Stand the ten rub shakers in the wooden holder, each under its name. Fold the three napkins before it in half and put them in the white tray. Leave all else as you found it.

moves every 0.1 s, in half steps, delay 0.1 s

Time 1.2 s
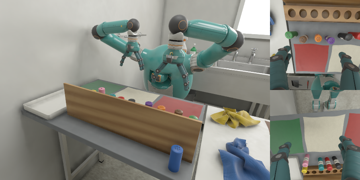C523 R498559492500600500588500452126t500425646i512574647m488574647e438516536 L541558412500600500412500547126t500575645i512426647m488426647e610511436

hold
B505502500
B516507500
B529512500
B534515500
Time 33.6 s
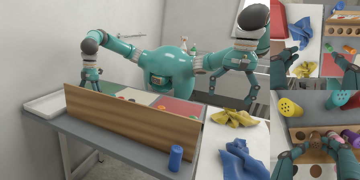C523 R451581418496600494589500454027t500478645i512523646m488521646e449521496 L581551369500600499412500548090t500554646i512447647m488447647e630516421

Rt500510497i500492497m500494498
Rt500503499i500497499m500498499
Rt500499500i500501500m500501500
Rt500498500i500502500m500502500
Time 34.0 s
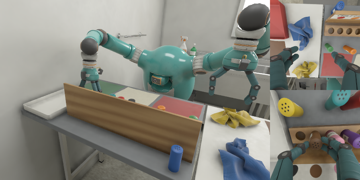C523 R451581418496600494589500454028t500477645i512524646m488522646e448521496 L581551369500600499412500548090t500554646i512447647m488447647e630516421

Rt500497500i500503500m500503500
Rt500497500i500503500m500503500
hold
Ri500501500
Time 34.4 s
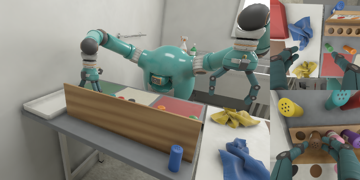C523 R451581418496600494589500454035t500473645i512527646m488525646e448521496 L581551369500600499412500548090t500554646i512447647m488447647e630516421

Rt500499500m500502500
hold
Rt500499500
Rm500501500
hold
R500498500t500499500i500501500m500501500
R502490501
R502478501t500499500m500501500
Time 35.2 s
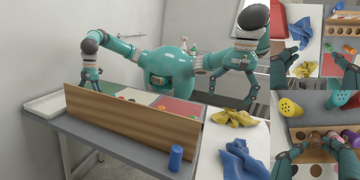C523 R451581418496600494589500454039t500472645i512527646m488527646e448521496 L581551369500600499412500548090t500554646i512447647m488447647e630516421

R500468500t500499500i500501500m500501500
R503466500t500498500i500502500m500502500
R516470502500496500500t500498500m500502500
R531476505501490498500t500496500i500504500m500504500
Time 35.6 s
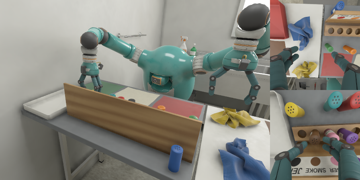C523 R451574418497600494589500454041t500470645i512529646m488528646e449519496 L581551369500600499412500548090t500554646i512447647m488447647e630516421

R553482506504484498500e514484498
R567484506504480498500t500496500i500504500m500504500e518480496
R574486506504476498500m500503500
R574492506504474498500t500497500i500503500m500504500
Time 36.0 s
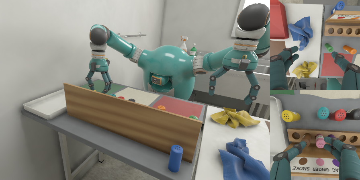C523 R463570420498600496594500466049t500466645i512532646m488532646e452515496 L581551369500600499412500548090t500554646i512447647m488447647e630516421

R571498507503472500500
R567502506501470498500t500497500i500503500m500503500
R569508507501468498500e519492487
R571512507503464500500t500497500i500503500m500503500
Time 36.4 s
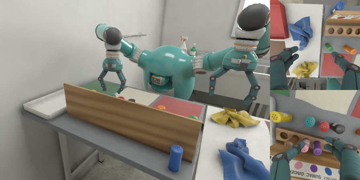C523 R479570421500600497599500488055t500464645i512535646m488536646e455514494 L581551369500600500412500548090t500554646i512447647m488447647e630516421

R571510507503462500500
R567512506503464500500t500498500i500503500
R557514506503468500500
R550512506501470498500
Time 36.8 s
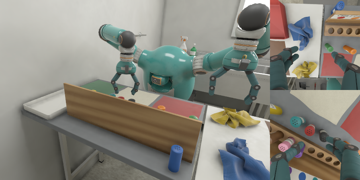C523 R494573423500600499599500515059t500461645i512538646m488538646e460513490 L581551369500600499412500548090t500554646i512447647m488447647e630516421

R537508504501478498500t500499500
R525506503501486498500
R512504501500494500500
hold
